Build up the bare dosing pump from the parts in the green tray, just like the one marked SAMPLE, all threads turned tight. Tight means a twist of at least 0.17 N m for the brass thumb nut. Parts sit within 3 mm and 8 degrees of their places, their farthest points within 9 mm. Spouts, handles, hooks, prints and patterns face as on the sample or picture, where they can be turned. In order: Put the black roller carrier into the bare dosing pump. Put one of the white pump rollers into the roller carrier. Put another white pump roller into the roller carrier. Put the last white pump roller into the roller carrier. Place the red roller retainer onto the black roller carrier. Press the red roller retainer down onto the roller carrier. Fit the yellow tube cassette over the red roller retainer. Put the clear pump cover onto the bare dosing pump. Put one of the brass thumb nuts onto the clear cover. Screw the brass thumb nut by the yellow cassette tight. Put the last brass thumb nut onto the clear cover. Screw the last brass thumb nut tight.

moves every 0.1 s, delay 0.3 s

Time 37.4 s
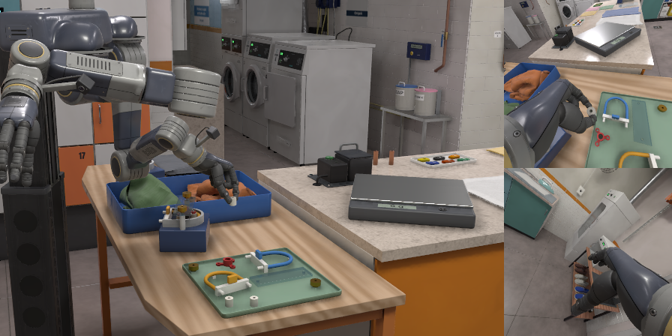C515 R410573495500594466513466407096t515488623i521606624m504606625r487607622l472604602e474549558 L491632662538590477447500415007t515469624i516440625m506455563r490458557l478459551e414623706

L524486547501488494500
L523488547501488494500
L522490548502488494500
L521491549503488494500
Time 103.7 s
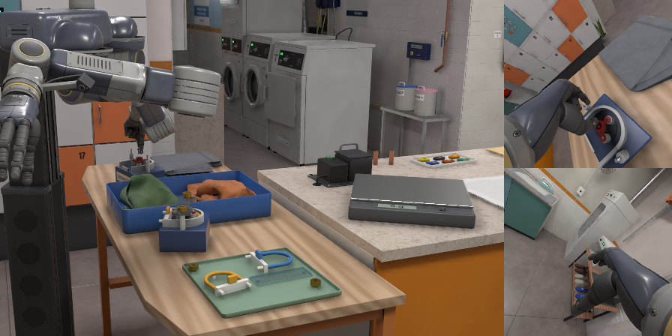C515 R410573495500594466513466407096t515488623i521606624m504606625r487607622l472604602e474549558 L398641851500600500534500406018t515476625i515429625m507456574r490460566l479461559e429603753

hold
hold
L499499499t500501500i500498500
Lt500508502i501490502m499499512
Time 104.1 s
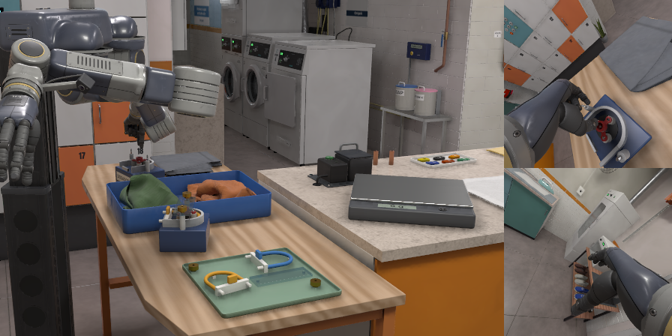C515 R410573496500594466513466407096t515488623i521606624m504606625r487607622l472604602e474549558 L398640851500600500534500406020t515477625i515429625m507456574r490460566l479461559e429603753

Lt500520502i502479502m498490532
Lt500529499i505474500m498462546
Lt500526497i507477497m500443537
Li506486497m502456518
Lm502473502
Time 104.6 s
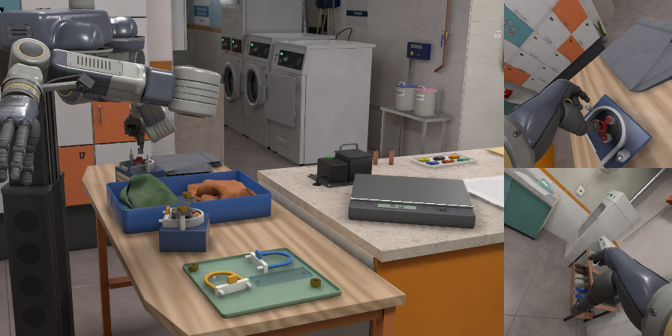C515 R410573495500594466513466407096t515488623i521606624m504606625r487607622l472604602e474549558 L398640851500600500534500406035t515486626i516418628m506456589r490460566l479461559e429603753

Lm501488499
hold
hold
hold
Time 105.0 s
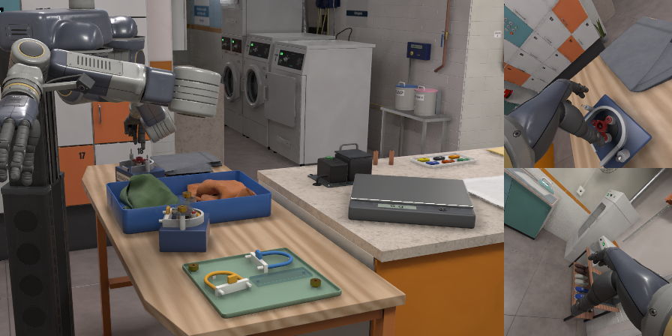C515 R410573495500594466513466407096t515488623i521606624m504606625r487607622l472604602e474549558 L398640851500600500534500406096t515511623i523395625m506401626r490460566l479461559e429603753

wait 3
L502492499t500492502i500504501m500503500
L508485497500502499500t500483502i500512501m500512500
L525482491502506499500t500484501
L542483484503510498500t500489500i501507499m500512500
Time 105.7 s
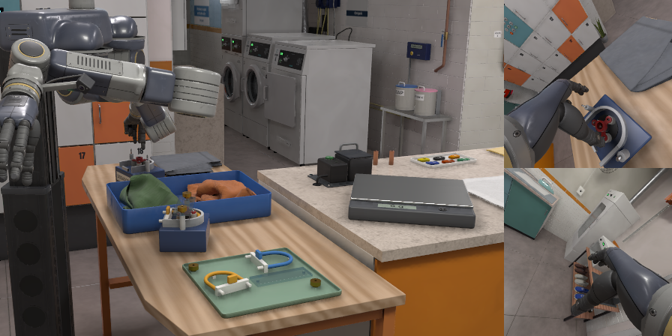C515 R410573495500594466513466407096t515488623i521606624m504606625r487607622l472604602e474549558 L398640851500600500534500406096t515512623i523395625m506394625r490460566l479461559e429603753

L554486478505513498500t500491500i501507499m500512500
L558489475507514498500t500487500i500510500m500512500
L559492473509515498500t500488500i500511500m500512500
L559494471511515497500t500490500i500511500m500512500
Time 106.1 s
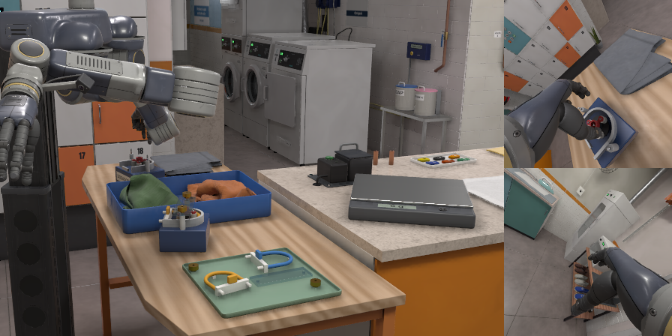C515 R410573496500594466513466407096t515488623i521606624m504606625r487607622l472604602e474549558 L409633847501600503526502403073t515495625i523408626m506406625r490460566l479461559e433605749

L558495469513516496500t500491500i500511500m500512500
L557496468514516496500t500491500i500512500m500512500
L556497467515516496500t500497499i500503499m500503499
L556498465516517495500t502483495i499510498m500509497r500500498l500500498
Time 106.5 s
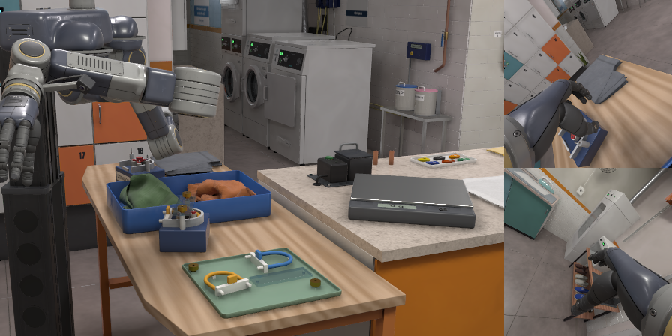C515 R410573495500594466513466407096t515488623i521606624m504606625r487607622l472604602e474549558 L435629836506599516505515401045t515482625i524421626m506422626r490460566l479461559e436614732

L554498463515517495500t500497499i500503499m500502499r500501500l500500501
L552499461514517496500t501485496i499509498m500508498r500500498l500500499
L550499459513517496500t499506502i500500501m500499502r500500501l500500501
L549500458510517496500t500496499i500502500m500502500r500499500l500500499
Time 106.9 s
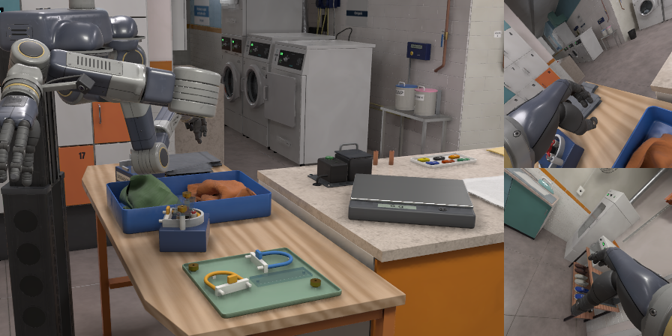C515 R410573495500594466513466407096t515488623i521606624m504606625r487607622l472604602e474549558 L461628822518592535482538409025t515472623i524431625m506432624r490460566l479461559e426621712

L547500456507517498500t499509503i501497502m500497502r500500501l500500501
L545499455504517499500
L542500452502518500500
L540500450501518501500m500499500
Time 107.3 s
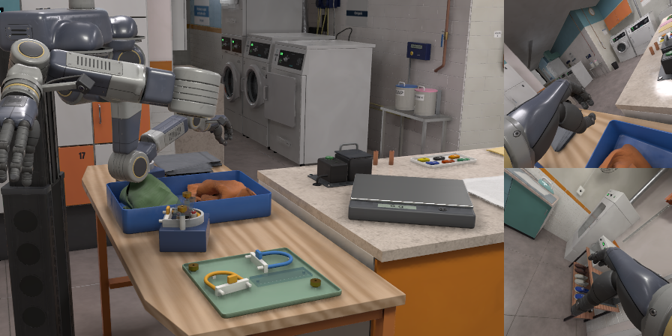C515 R410573495500594466513466407096t515488623i521606624m504606625r487607622l472604602e474549558 L484627804533583545464555425016t515467623i523436625m506436625r490460565l479461559e413623702

L536500447501518501500
L532499445500519500500
L528500443501519501500
L525500442501518501500
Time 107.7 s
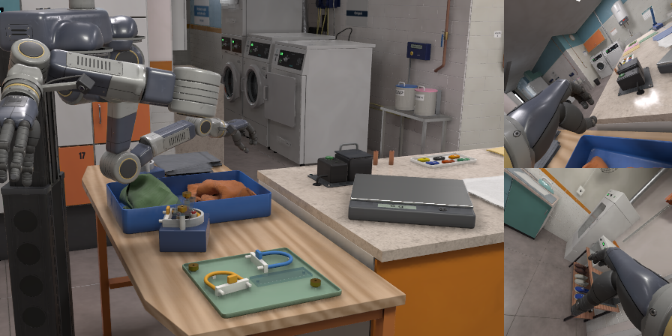C515 R410573495500594466513466407096t515488623i521606624m504606625r487607622l472604602e474549558 L501627785543581540448559438023t515472625i524434626m506434626r490460566l479461559e408623701

L521499440501518500500
L517500438501519500500
L512500437501519501500
L508500437501519500500
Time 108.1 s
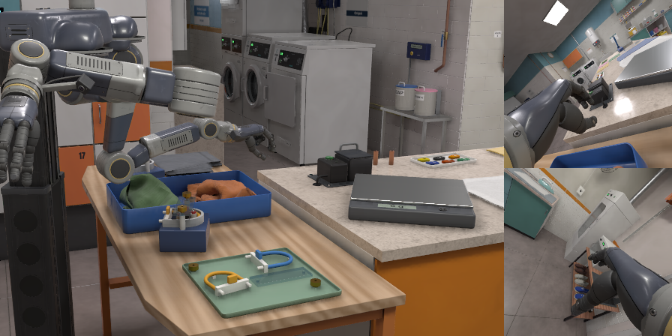C515 R410573495500594466513466407096t515488623i521606624m504606625r487607622l472604602e474549558 L516626760551581528432559456023t515472625i524434626m506434625r490460566l479461560e404622701

L504501436501519500500
L501501436500520501500
L498501436499520504500
L495501437497521507500
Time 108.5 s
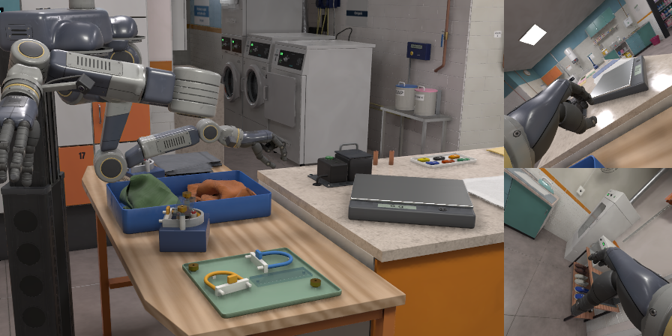C515 R410573495500594466513466407096t515488623i521606624m504606625r487607622l472604602e474549558 L523626728557581513421559481023t515472625i524434626m506434625r490460566l479461560e400622702

L492502438495522511500
L490502438494522514500
L489503438493523517500
L487505439493523519500
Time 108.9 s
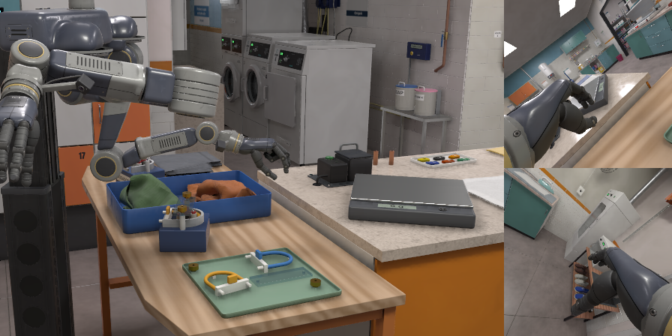C515 R410573495500594466513466407096t515488623i521606624m504606625r487607622l472604602e474549558 L522627699554584495416554505023t515472625i524434626m506434625r490460566l479461560e399622704

L484506440494523520500
L482507440494523520500
L481510440495523519500
L480513441496522518500
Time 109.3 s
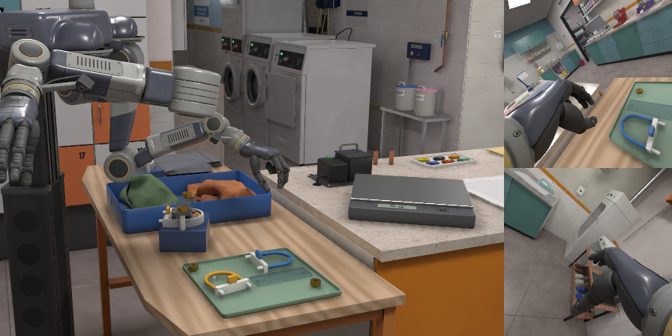C515 R410573495500594466513466407096t515488623i521606624m504606625r487607622l472604602e474549558 L517629671526593473411534531023t515472625i524434626m506434625r490460566l479461560e411623705

L478515444498520516500
L477518446498519513500
L478521451498516510500
L480523458499513507500
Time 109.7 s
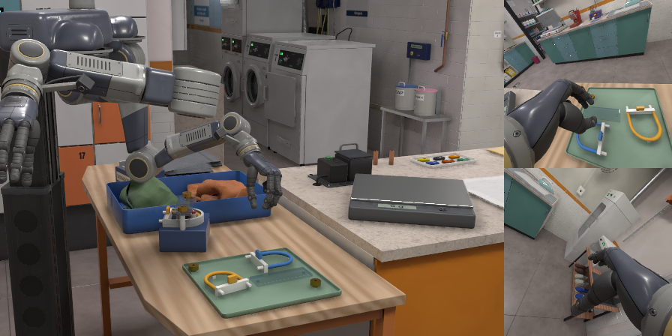C515 R410573495500594466513466407096t515488623i521606624m504606625r487607622l472604602e473549558 L508633647492593464418514556023t515472625i524434626m506434625r490460566l479461560e427621702

L483525466499511504500
L486527473499508502500
L490527482499505501500
L493526488499503501500
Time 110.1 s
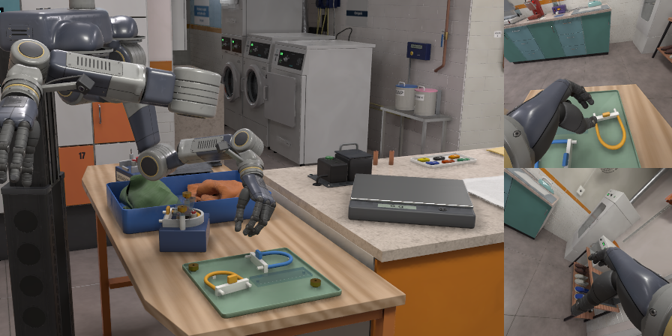C515 R410573495500594466513466407096t515488623i521606624m504606625r487607622l472604602e473549558 L497643622463588470437501577023t515472625i524434626m506434625r490460566l479461560e436619698

L496522494
L498518499
L498512501500500499500
L499507501
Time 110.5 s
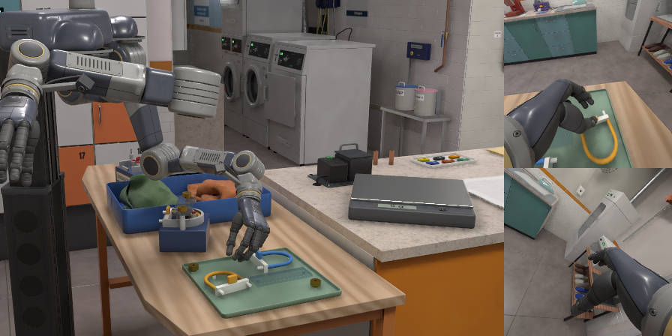C515 R410573495500594466513466407096t515488623i521606624m504606625r487607622l472604602e473549558 L492655613458586473445499583023t515472625i524434626m506434625r490460566l479461560e438618695

L499503501
hold
hold
hold
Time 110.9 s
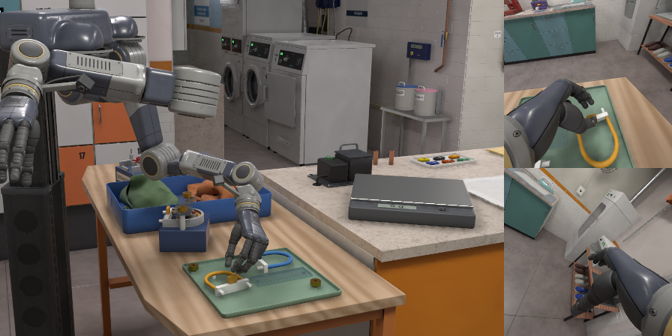C515 R410573495500594466513466407096t515488623i521606624m504606625r487607622l472604602e473549558 L491661612458587473445500583023t515472625i524434626m506434625r490460566l479461560e438618695

hold
L499499502
hold
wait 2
L500503501
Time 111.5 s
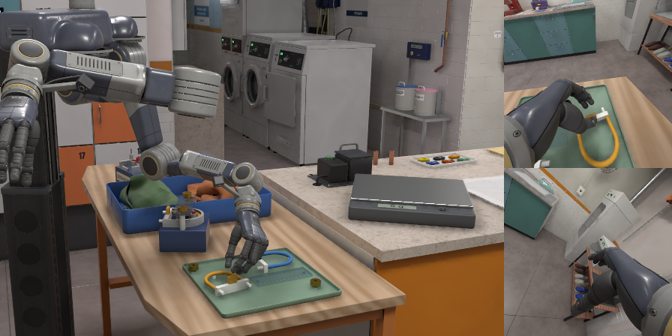C515 R410573495500594466513466407096t515488623i521606624m504606625r487607622l472604602e473549558 L491661612458587473445500583023t515472625i524434626m506434625r490460566l479461560e438618695

L500508502
L499511502
L499512502
L499511501
L499509501
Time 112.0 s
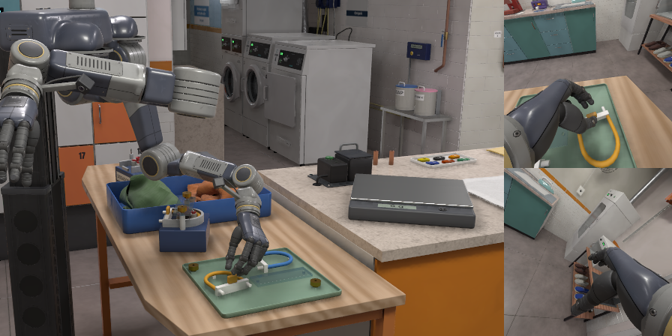C515 R410573495500594466513466407096t515488623i521606624m504606625r487607622l472604602e473549558 L492663612458587473445500583023t515472625i524434626m506434625r490460566l479461560e438618695

L499505501
hold
hold
Lt500494500i500506500m500504500
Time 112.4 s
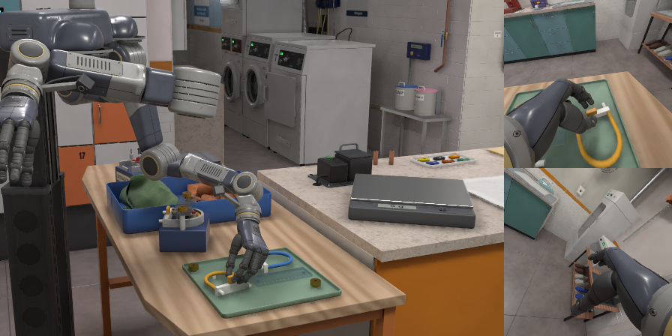C515 R410573495500594466513466407096t515488623i521606624m504606625r487607622l472604602e473549558 L492667613458587473445500583023t515472625i524434626m506434625r490460566l479461560e438618695

Lt500493500i500507500m500505500
Lt500493500i500507500m500505500
Lt500494500i500507500m500505500
Lt500494500i500507500m500505500
Lt500498499i500505499m500505500
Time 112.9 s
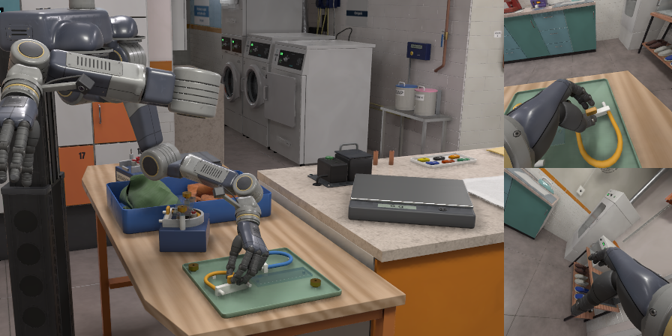C515 R410573495500594466513466407096t515488623i521606624m504606625r487607622l472604602e473549558 L492668613458587473445500583015t515468625i524438626m506437625r490460566l479461560e438618695

Lt500499499i499502499m500506500
Lt501491498i498506498m500502499
Lt502484496i498508498m500503498r500500497l500500498
Lt502480493i498510497m499505496l501500497
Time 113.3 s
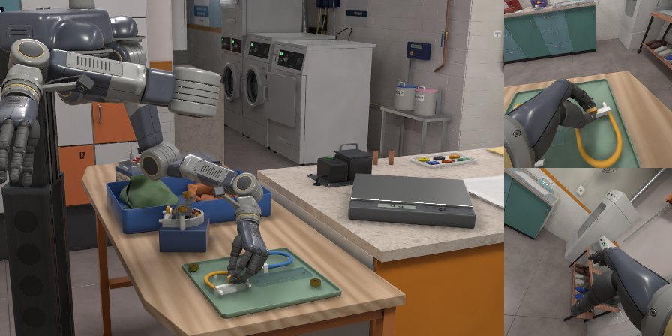C515 R410573495500594466513466407096t515488623i521606624m504606625r487607622l472604602e473549558 L492668613458587473445500583007t515465625i525443627m506442626r490460566l479461560e438618695

L499498501r500500497
L499491501t502483494m499507496r500500497l501499497
L499482501r500500497
L501467504500499500500r500500497l500500498
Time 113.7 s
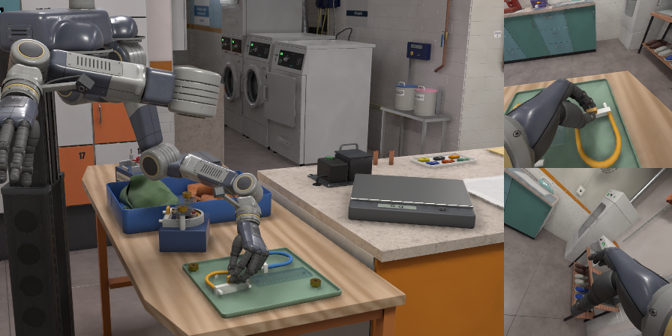C515 R410573495500594466513466407096t515488623i521606624m504606625r487607622l472604602e473549558 L492668613458587473445500583005t515463625i524445627m506443626r490460564l479461558e438618695

L504455510500496500500r500500497l500500498
L511451524499490499500
L517454539499484498500r499499498l500499498
L521462550500479496500
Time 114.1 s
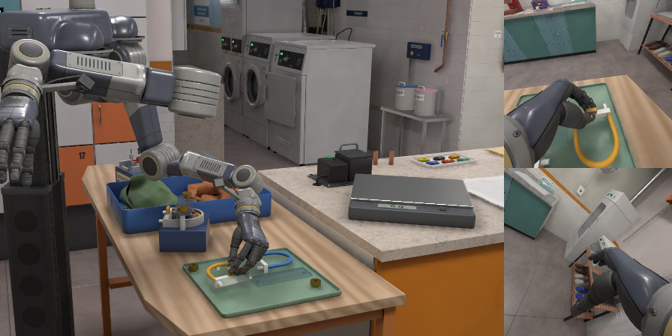C515 R410573495500594466513466407096t515488623i521606624m504606625r487607622l472604602e473549558 L492660613459587472444500583005t514463625i524445627m506442625r491460560l479460555e437618695

L522470555500475493500
L522477558500473490500r500499499l500499499
L521481559501471489500
L519485559502470487500
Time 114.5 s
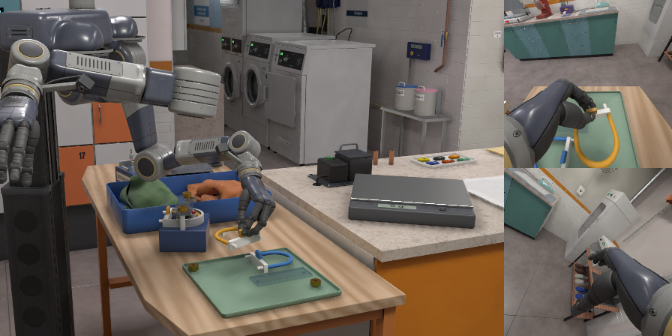C515 R410573495500594466513466407096t515488623i521606624m504606625r487607622l472604602e473549558 L500641628469588463427503568005t514463625i524445627m506442625r490459558l479459552e432620700

L518488558502470486500t503483494r500499499
L516491558503470486500
L515493557504470486500
L513494557505470487500
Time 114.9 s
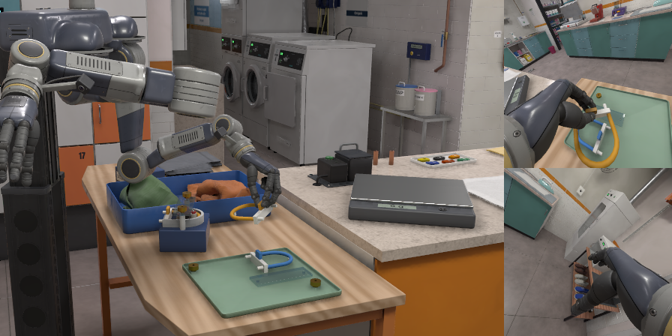C515 R410573495500594466513466407096t515488623i521606624m504606625r487607622l472604602e473549558 L510632652502591458407517532005t514463625i524445627m506442625r490458557l478458552e417623704

L512495557505470488500
L510496558504470488500
L509498558503470490500
L507499559501470493500
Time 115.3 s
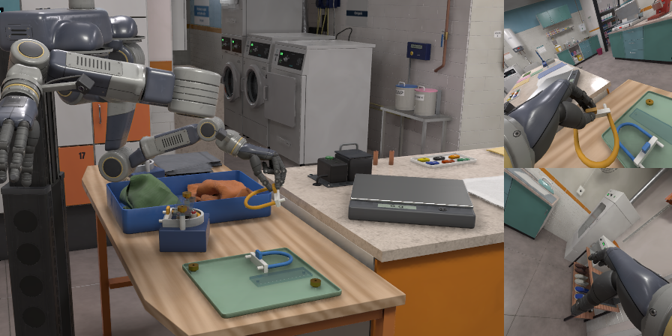C515 R410573495500594466513466407096t515488623i521606624m504606625r487607622l472604602e473549558 L518629678536589471407535490005t514463625i524445627m506442625r490458556l478458551e404622706

L505498561499470495500
L502499561496471496500
L499499560494472497500
L495500560493473499500
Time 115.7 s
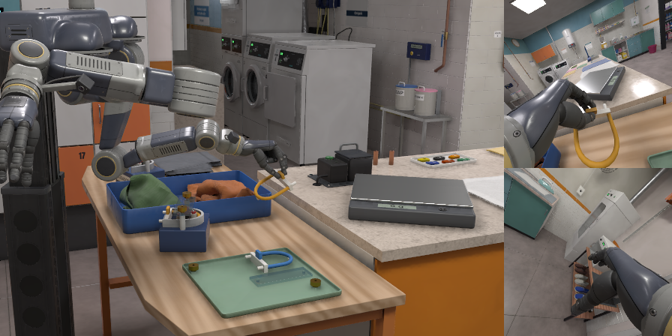C515 R410573495500594466513466407096t515488623i521606624m504606625r487607622l472604602e474549558 L524627704556583496426548453005t514463625i524445627m506442625r490458556l478458551e401622706

L492499559492474498500
L488500557492474498500
L484500556492473497500
L480500555492473497500
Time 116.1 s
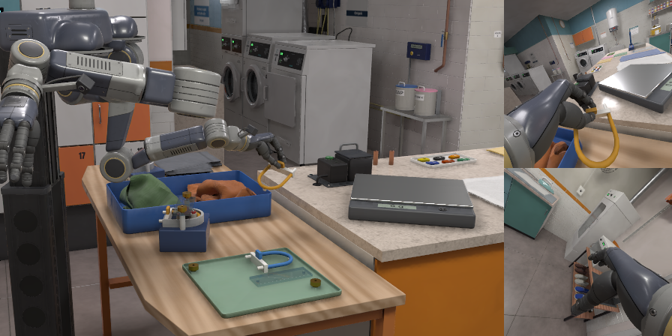C515 R410573495500594466513466407096t515488623i521606624m504606625r487607622l472604602e474549558 L524626731557581513454545423005t514463625i524445627m506442625r490458556l478458551e407623705

L477500553493474496500
L473500551493474496500
L469499549493473495500
L465499547493473495500
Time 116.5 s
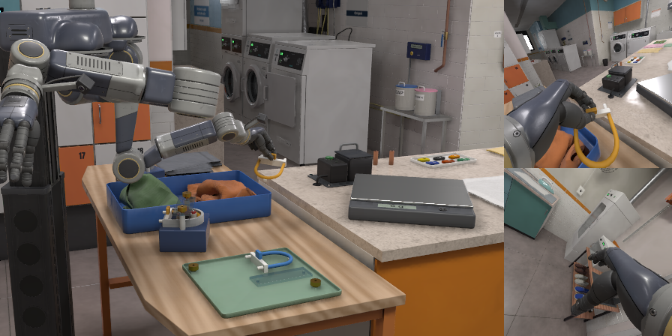C515 R410573495500594466513466407096t515488623i521606624m504606625r487607622l472604602e473549558 L517626756553581526491535407005t514463625i524445627m506442625r490458556l478458551e415623704

L462500546494474495500
L459501544494474495500
L456500541494474494500
L453500539494474494500
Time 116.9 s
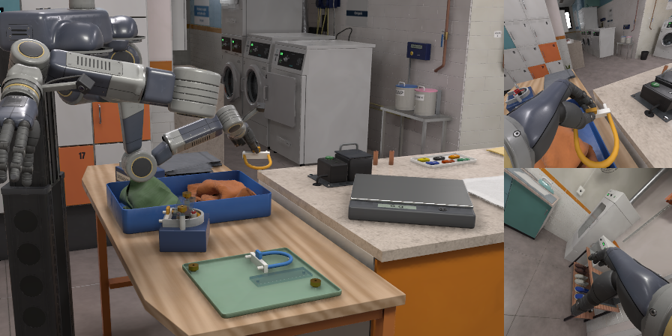C515 R410573495500594466513466407096t515488623i521606624m504606625r487607622l472604602e473549558 L504626778546581537531524408005t514463625i524445627m506442625r490458556l478458551e422622705

L451501537494473494500
L448501535494473494500
L446501533495473495500t504484495i497511496r500499499l500500499
L443502531495473496500
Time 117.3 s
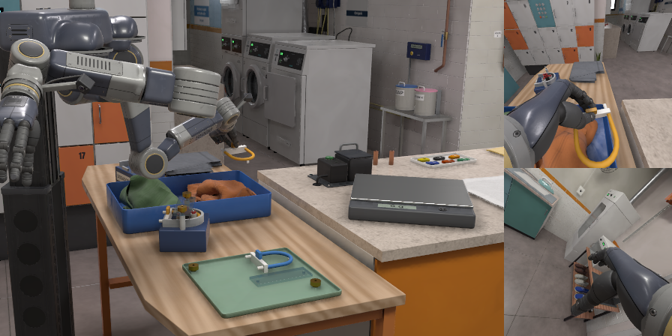C515 R410573495500594466513466407096t515488623i521606624m504606625r487607622l472604602e473549558 L485627796537581546566512425005t514463625i524445627m506442625r490458556l478458551e428621708

L442502530495473496500
L441502528496472497500
L440503525497472499500
L439504523498472500500
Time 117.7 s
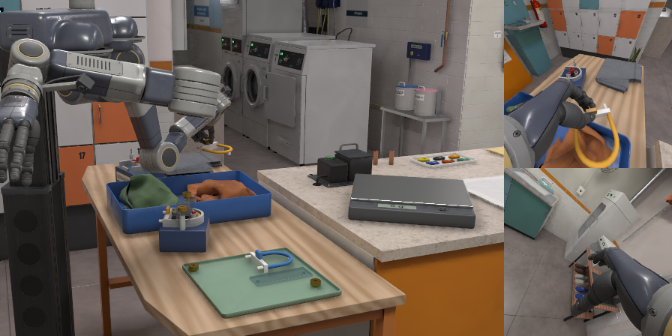C515 R410573495500594466513466407096t515488623i521606624m504606625r487607622l472604602e473549558 L462627811523583551591501458005t514464625i524445627m506443625r490457556l478458551e436619713

L439504522498473500500
L439504520498474501500
L440505518498475502500
L444506516498477502500
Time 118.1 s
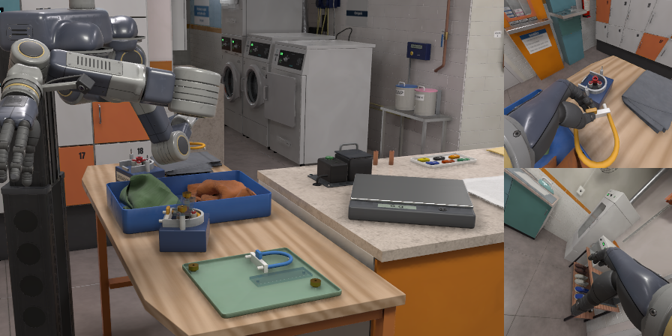C515 R410573495500594466513466407096t515488623i521606624m504606625r487607622l472604602e473549558 L438629822506585553600497493005t514464625i524445627m506443625r490457555l478458550e443614725

L449507514499479501500
L455508511500482501500
L461509509500485501500
L470513506500489500500
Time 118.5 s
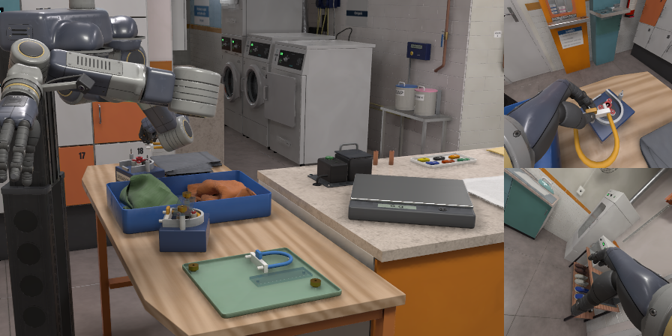C515 R410573495500594466513466407096t515488623i521606624m504606625r487607622l472604602e473549558 L409632831483587547593499536005t514464625i524445627m506443625r490457555l478458550e443606741

L479517504500493500500
L489518502500496500500
L497516500
L500512499
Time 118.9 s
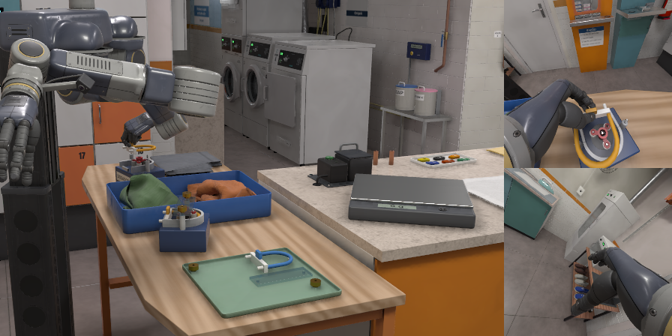C515 R410573495500594466513466407096t515488623i521606624m504606625r487607622l472604602e474549558 L393635835472587542583500555005t514464625i524445627m506443625r490457555l478458550e438600753

L500507499
L499503500
hold
hold
